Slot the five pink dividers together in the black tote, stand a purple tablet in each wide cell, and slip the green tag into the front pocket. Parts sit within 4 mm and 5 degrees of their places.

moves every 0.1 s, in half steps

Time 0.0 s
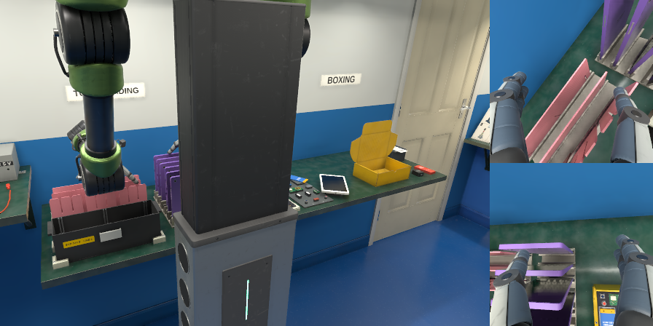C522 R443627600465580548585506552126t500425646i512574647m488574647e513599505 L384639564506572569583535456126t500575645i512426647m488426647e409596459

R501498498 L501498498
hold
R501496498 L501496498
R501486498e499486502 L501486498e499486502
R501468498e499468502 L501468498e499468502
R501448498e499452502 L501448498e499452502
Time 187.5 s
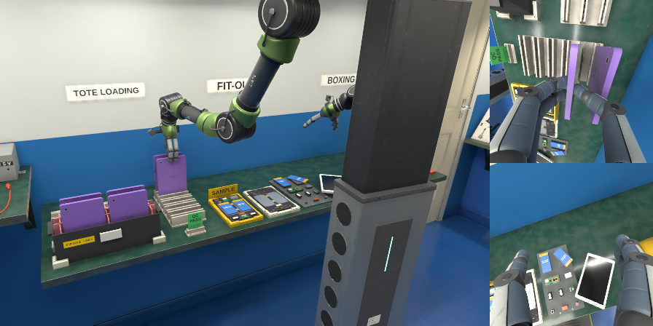C522 R592607639480576562597505525126t500425646i512574647m488574647e631587526 L429631585507599486454516587002t500509644i512490646m488490647e496576517

L501440498t500472483
L502420497
L501400496
L498386493
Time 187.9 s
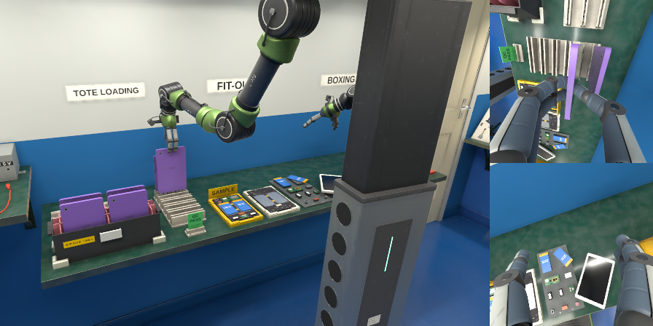C522 R592607639480576562597505525126t500425646i512574647m488574647e631587526 L429619585506599486454515587002t500509644i512490646m488490647e495576517

L491376485
L484374472
L465392447
L447420419
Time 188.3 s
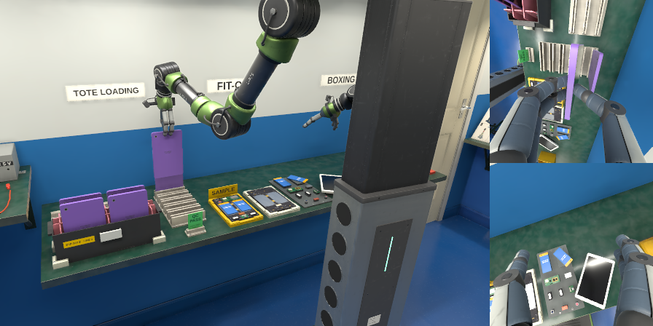C522 R592607639480576562597505525126t500425646i512574647m488574647e631587526 L425601580506599486454515587002t500509644i512490646m488490647e492574519

L431454397
L422478387
L420490383
L418496381
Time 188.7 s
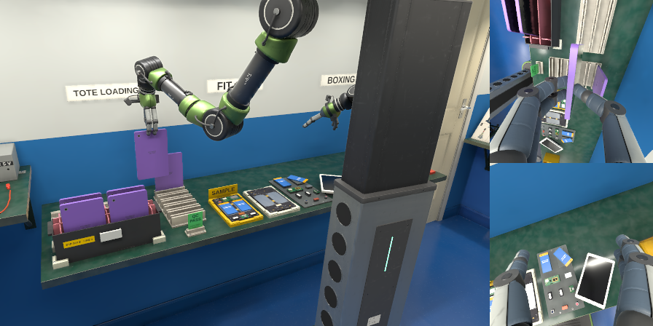C522 R592607639480576562597505525126t500425646i512574647m488574647e631587526 L413597563507599486454515587002t500509644i512490646m488490647e486573514

L418498381
L418498381
L420498383
L421496381
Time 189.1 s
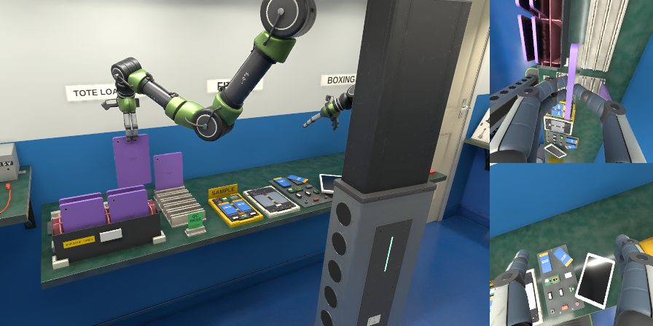C522 R592607639480576562597505525126t500425646i512574647m488574647e631587526 L401597547507599486454516587002t500509644i512490646m488490647e480571507

L419496380
L419496380
L418496381
L420496383
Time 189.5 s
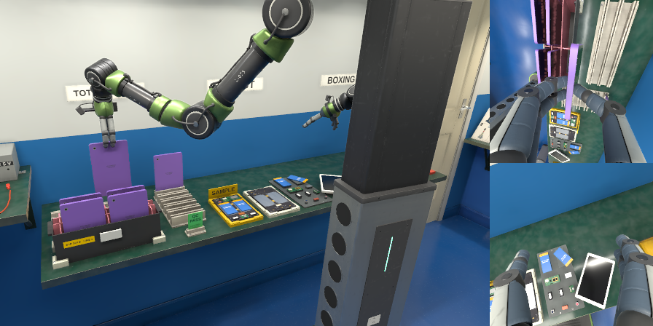C522 R592607639480576562597505525126t500425646i512574647m488574647e631587526 L386597527507599486454516587002t500509644i512490646m488490647e472567500

L420496383
L423496385
L431496397
L444498412t500473484m500525486
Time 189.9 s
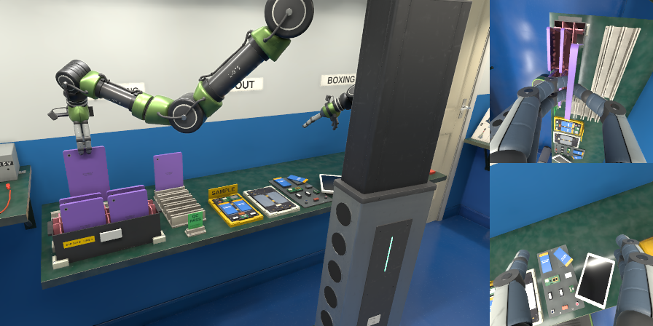C522 R592607639480576562597505525126t500425646i512574647m488574647e631587526 L374597509507599486454516587002t500509644i512490646m488490647e463561494

L463504440
L480508464
L494508485
hold
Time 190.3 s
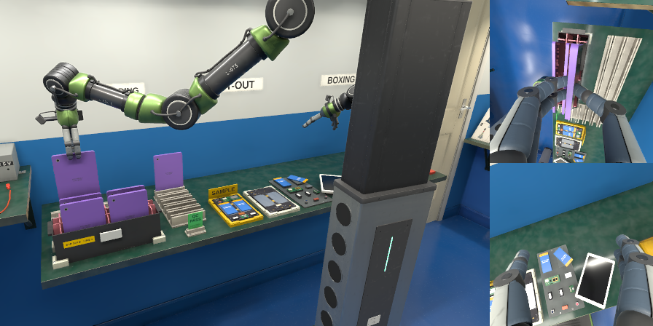C522 R592607639480576562597505525126t500425646i512574647m488574647e631587526 L370599504507599486454516587002t500509644i512490646m488490647e459557490

hold
hold
hold
hold
hold
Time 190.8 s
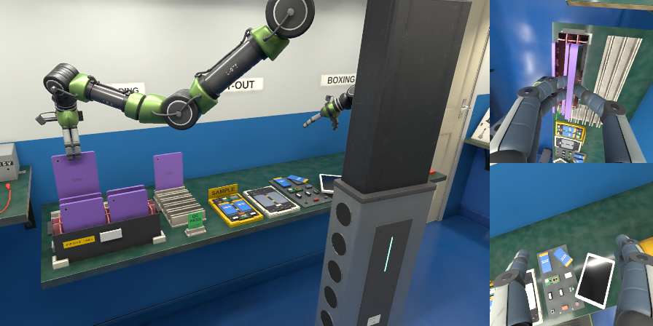C522 R592607639480576562597505525126t500425646i512574647m488574647e631587526 L370599504507599486454516587002t500509644i512490646m488490647e459557490

hold
L506494499
hold
hold
hold
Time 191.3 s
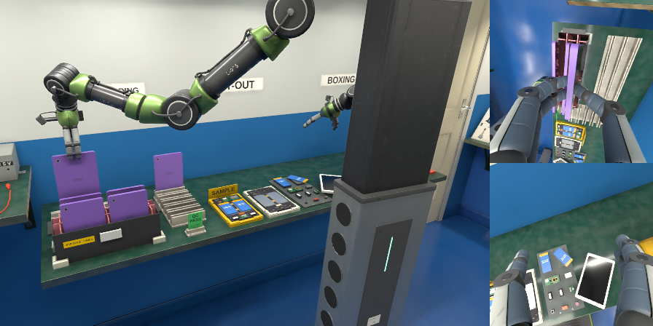C522 R592607639480576562597505525126t500425646i512574647m488574647e631587526 L370599504507599486454516587002t500509644i512490646m488490647e460558490

hold
L503510500500502500500
L502524501
L503542502
L503556502497502500500
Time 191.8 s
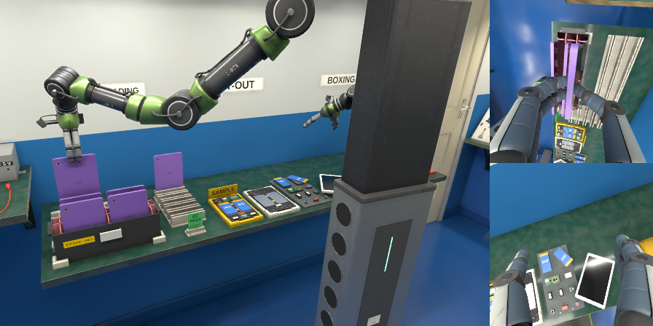C522 R592607639480576562597505525126t500425646i512574647m488574647e631587526 L370602504507599486454516588002t500509644i512490646m488490647e460558490

L503570500
L503584500
L504592498
L504594498
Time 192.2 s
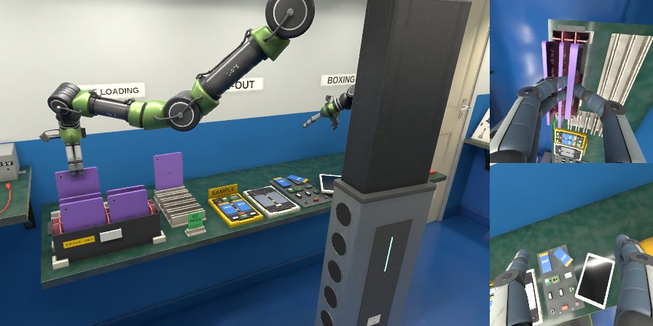C522 R592607639480576562597505525126t500425646i512574647m488574647e631587526 L370615504507599484455517588002t500509644i512490646m488490647e461559491

L504582498
L504564498
L504542498
L503526500
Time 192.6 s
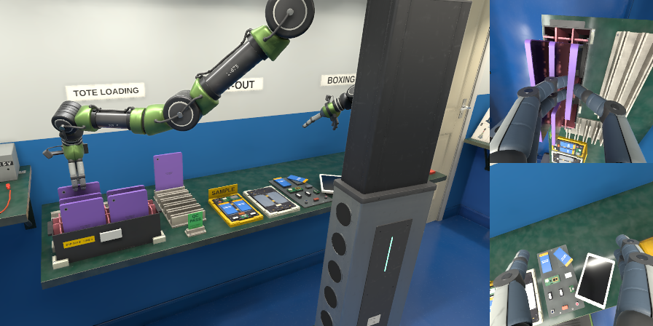C522 R592607639480576562597505525126t500425646i512574647m488574647e631587526 L370626504507599484455517588002t500509644i512490646m488490647e460558491

L503512500t500474485i500525486
hold
hold
hold
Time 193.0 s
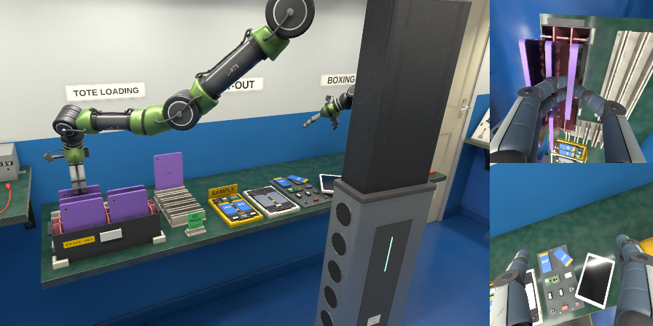C522 R592607639480576562597505525126t500425646i512574647m488574647e631587526 L370629504507599484455517588002t500509645i512490646m488490646e460558491

L503500500
L503506500
L502510501
L500510500
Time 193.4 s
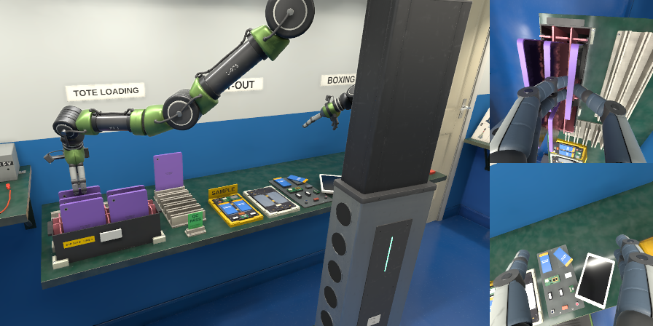C522 R592607639480576562597505525126t500425646i512574647m488574647e631587526 L370630504507599484455517588002t500509645i512490646m488490646e460558491

L503510500
L503508500
hold
hold
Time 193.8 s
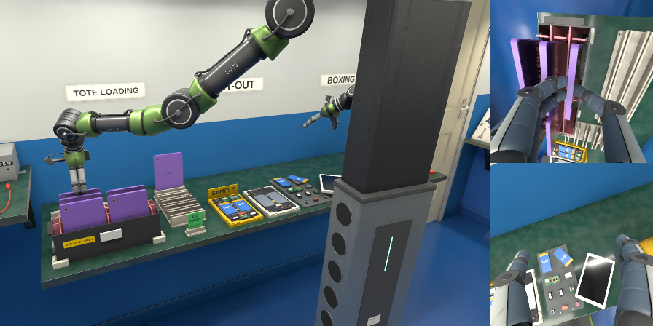C522 R592607639480576562597505525126t500425646i512574647m488574647e631587526 L370632504507599484455517588002t500509645i512490646m488490646e459557491

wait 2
L504498498t500486494i500513494m500513494
Lt500501500i500501500m500501500
Lt500501500i500499500m500499500
Lt500502500i500497500m500497500
Lt500503500i500496500m500496500
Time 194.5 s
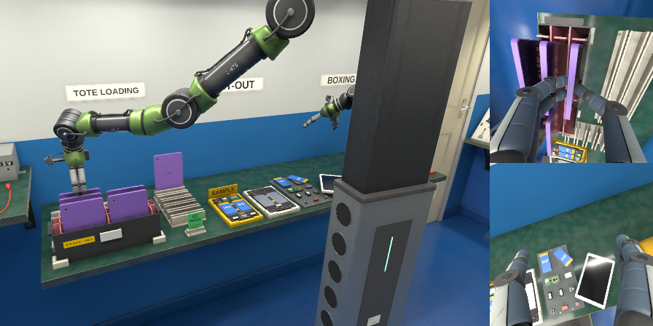C522 R592607639480576562597505525126t500425646i512574647m488574647e631587526 L370632504507599484455517588008t500512645i512487647m488488647e459557491

hold
hold
Lt500502500i500498500m500498500
Lt500502500
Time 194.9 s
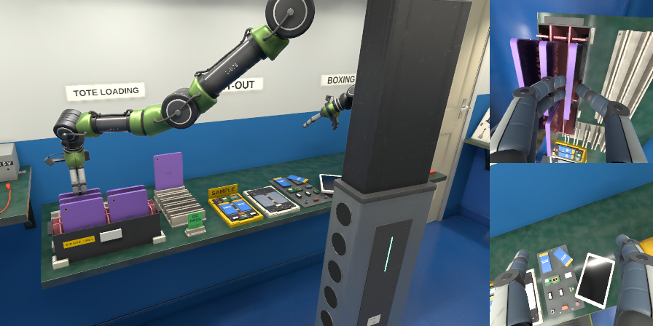C522 R592607639480576562597505525126t500425646i512574647m488574647e631587526 L370632504507599484455517588013t500515645i512485647m488485647e459557491

hold
hold
L503498500t500501500
hold
L502498501
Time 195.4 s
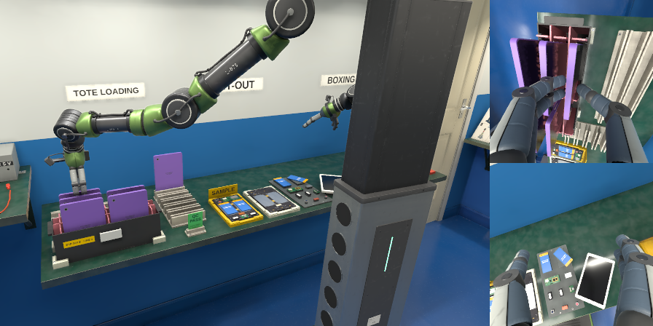C522 R592607639480576562597505525126t500425646i512574647m488574647e631587526 L370632504507599484455517588016t500517645i512484647m488484647e459557491

hold
hold
hold
L504492498t500504500i500496500m500496500
L502488497
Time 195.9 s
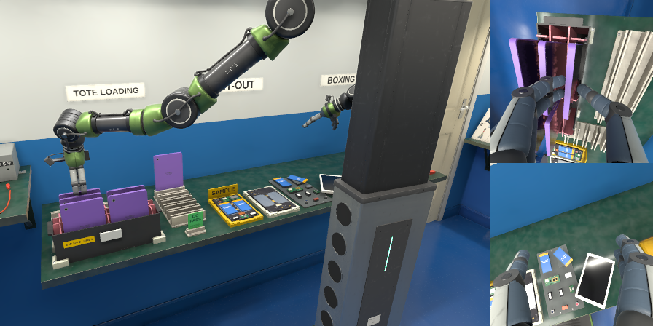C522 R592607639480576562597505525126t500425646i512574647m488574647e631587526 L370632505507599484455517588017t500518645i512484647m488484647e459557491

L502484497t500503500i500497500
L502482497
L504482498
L504482498
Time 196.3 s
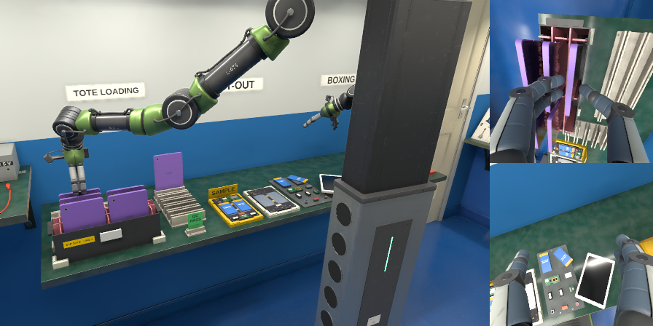C522 R592607639480576562597505525126t500425646i512574647m488574647e631587526 L370630504507599485455517588023t500520645i512481647m488480647e459557491

L504482498
L503478500
L503476500
L506470502
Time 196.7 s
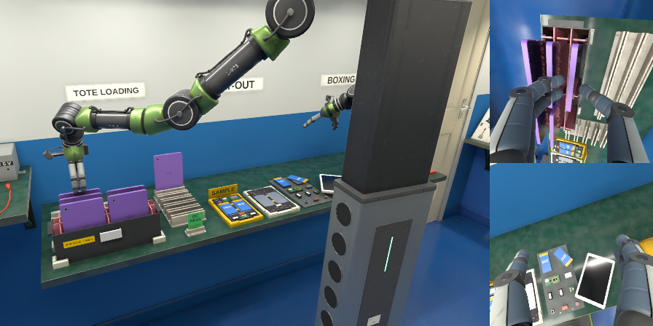C522 R592607639480576562597505525126t500425646i512574647m488574647e631587526 L370627504507599485455517588023t500520645i512481647m488480647e460558491

L515464517
L527460540
L545470572
L561484597
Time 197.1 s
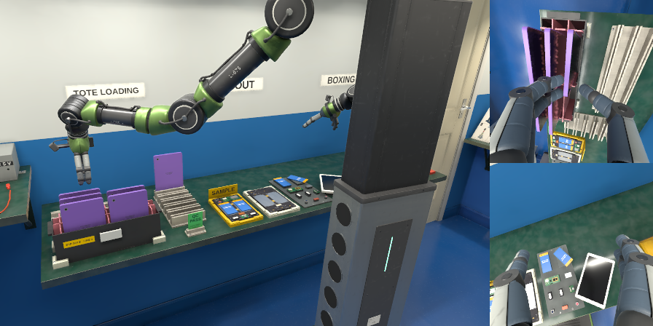C522 R592607639480576562597505525126t500425646i512574647m488574647e631587526 L374622511506599485455517588023t500520645i512481647m488480647e463561493

L571494613
L576500619
L577502622501498498500
L577504622
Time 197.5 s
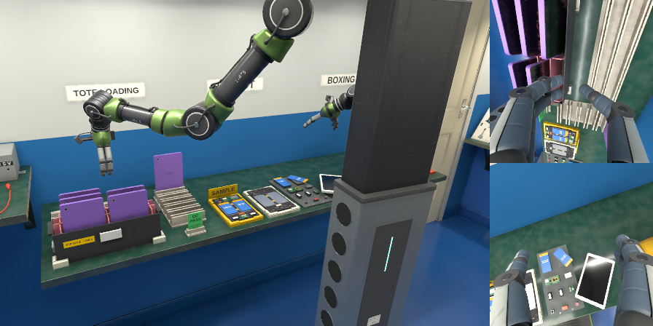C522 R592607639480576562597505525126t500425646i512574647m488574647e631587526 L384622527506599484455517588023t500520645i512481647m488480647e472568500

L575504621
L575502621
L577502622
L577502622
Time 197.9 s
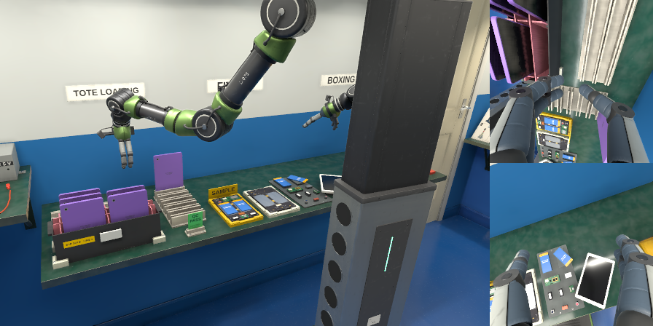C522 R592607639480576562597505525126t500425646i512574647m488574647e631587526 L396623549507599485454517587023t500520645i512481647m488480647e479571506

L578504621
L577502622
L575502621
L577502622503500500500
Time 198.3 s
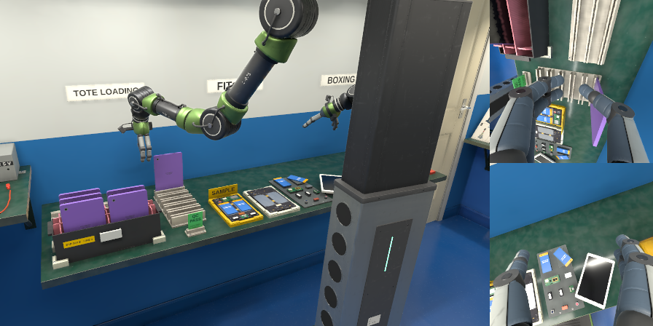C522 R592607639480576562597505525126t500425646i512574647m488574647e631587526 L408624568507599485454517587023t500520645i512481647m488480647e484572513

L576502619
L576502619
L570502612
L561500597
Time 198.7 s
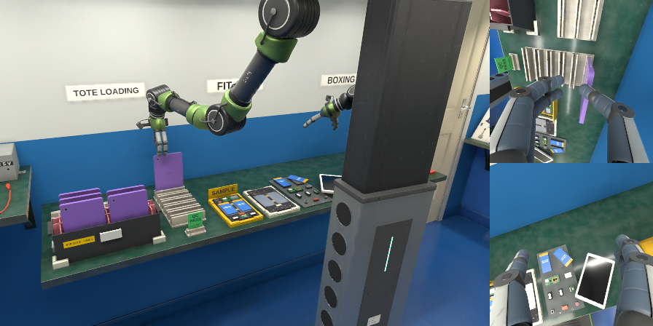C522 R592607639480576562597505525126t500425646i512574647m488574647e631587526 L419624586507599485454516587023t500520645i512481647m488480647e488571521

L547500573
L534500550
L519500528
L510498513
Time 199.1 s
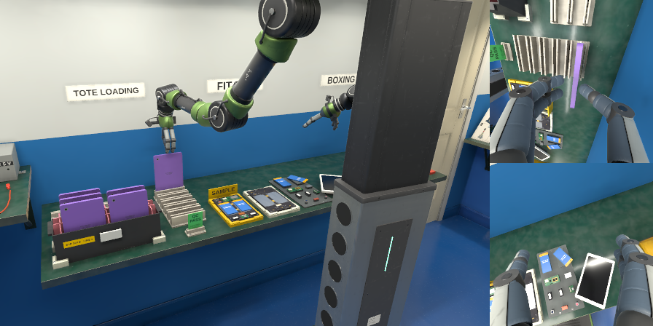C522 R592607639480576562597505525126t500425646i512574647m488574647e631587526 L424625595507599485454516587023t500520645i512481647m488480647e489569525

hold
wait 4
L500498497
hold
hold
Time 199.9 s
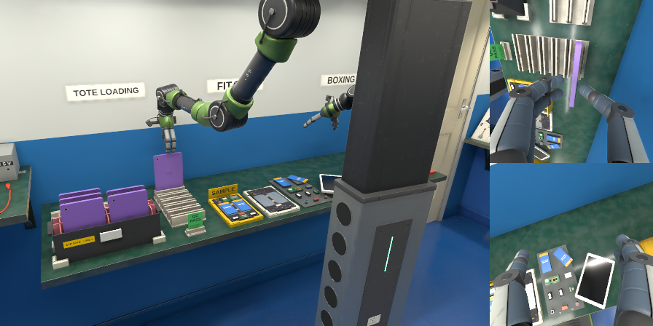C522 R592607639480576562597505525126t500425646i512574647m488574647e631587526 L424625595507599486454516587023t500520645i512481647m488480647e489569526

hold
hold
L500508497t500498499i500503499m500503499
L498518499t500489496i500509497m500510497
L497528498t500496499i500503499m500504499
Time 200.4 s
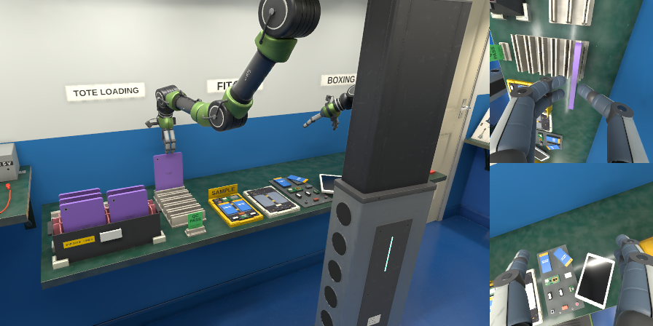C522 R592607639480576562597505525126t500425646i512574647m488574647e631587526 L424626595507599486454516587013t500515644i512485645m488485646e489569526

L498530499t500488496i500509497m500510497
L500528497t500501501i500500501m500501500
L501522498t500493497i500507498m500507498
L502516497t500508503i500495502m500494502
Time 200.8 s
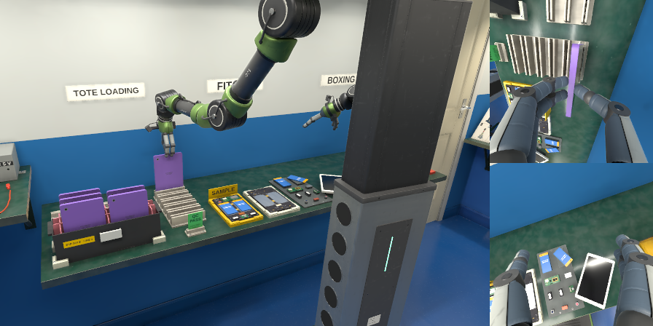C522 R592607639480576562597505525126t500425646i512574647m488574647e631587526 L424630595508599486454516587007t500512643i512488645m488488645e488569526

Lt500508504
Lt500509504i500494502m500493502
Lt500503502i500497501m500497501
Lt500499499
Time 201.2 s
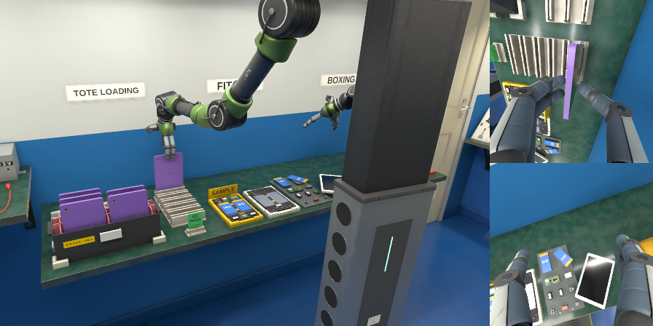C522 R592607639480576562597505525126t500425646i512574647m488574647e631587526 L424632595507599486454516587020t500520646i512483647m488483647e489569526

Lt500498499m500501500
hold
hold
L504496495
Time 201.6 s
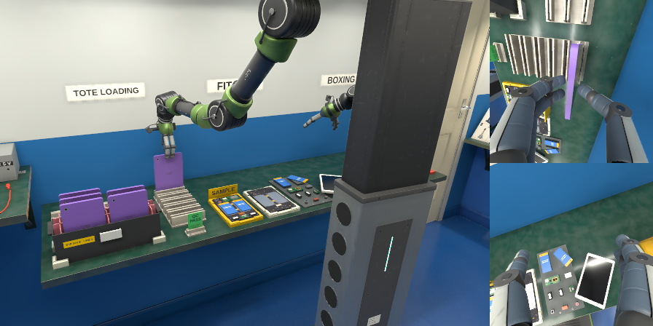C522 R592607639480576562597505525126t500425646i512574647m488574647e631587526 L424632595507599486454516587017t500518645i512483647m488483647e489569526

L506494492
hold
hold
hold
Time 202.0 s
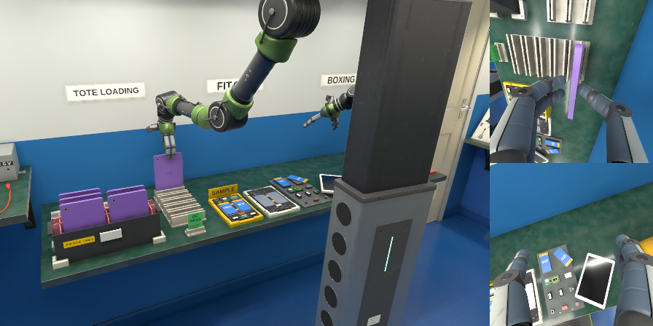C522 R592607639480576562597505525126t500425646i512574647m488574647e631587526 L424631594507599486454516587017t500518645i512483647m488483647e489570525

hold
L502498501t500496500i500504500m500504500
L500496503t500495500i500505500m500505500
L500496503t500495500i500505500m500505500
Lt500495500i500505500m500505500
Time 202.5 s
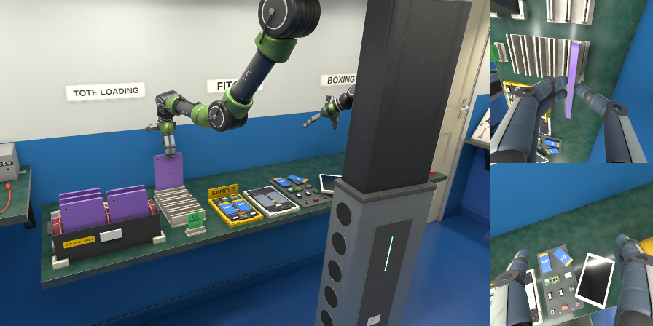C522 R592607639480576562597505525126t500425646i512574647m488574647e631587526 L424631595507599486454516587009t500513646i512488647m488488647e489569525

Lt500495500i500505500m500505500
L501498498t500499500i500505500m500505500
Lt500494497i500505498m500505498
L501496498t500482490i500513493m500513493
L501484498t500472483i500520489m500520489
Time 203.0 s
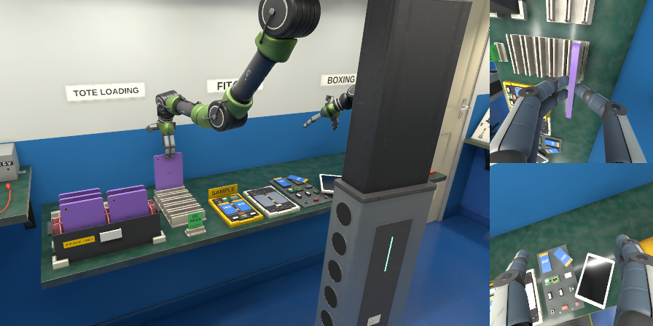C522 R592607639480576562597505525126t500425646i512574647m488574647e631587526 L424631595507599486454516587005t500512646i512490647m488490647e489569526

L501464498t500470482i500522488m500523488
L501438498t500472483
L502418497m500523488
L501398496
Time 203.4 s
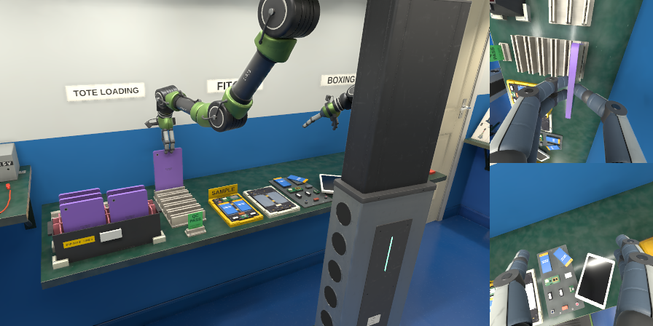C522 R592607639480576562597505525126t500425646i512574647m488574647e631587526 L424624595507599486454516587002t500510644i512490646m488491646e489569525

L499384492
L497372482
L493370467
L485392435
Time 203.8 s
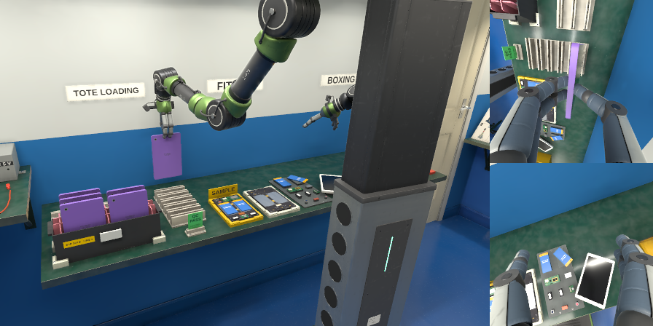C522 R592607639480576562597505525126t500425646i512574647m488574647e631587526 L423606593507599486454516587002t500510644i512490646m488491646e487568526

L475422403
L467456377
L463478363
L463490361
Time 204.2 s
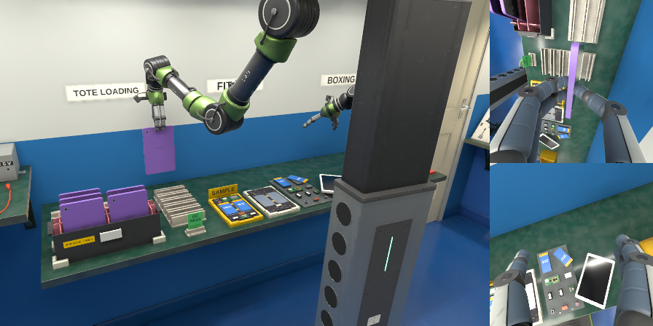C522 R592607639480576562597505525126t500425646i512574647m488574647e631587526 L418597577507599486454516588002t500510644i512490646m488491646e486571519

L461496359
L461496359
L463496361
L463496361
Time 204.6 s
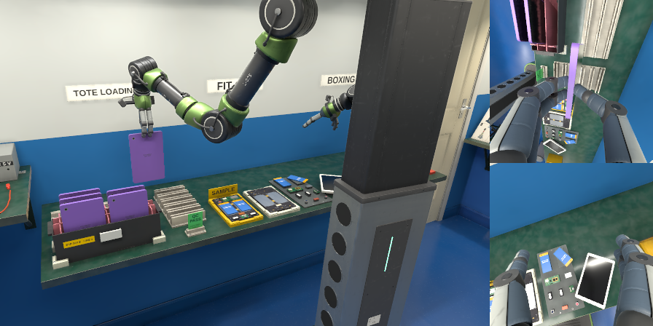C522 R592607639480576562597505525126t500425646i512574647m488574647e631587526 L412597555507599486454516587002t500510644i512490646m488491646e485574509

L463496361
L463496361
L463496363
L467498377t500473484i500523487
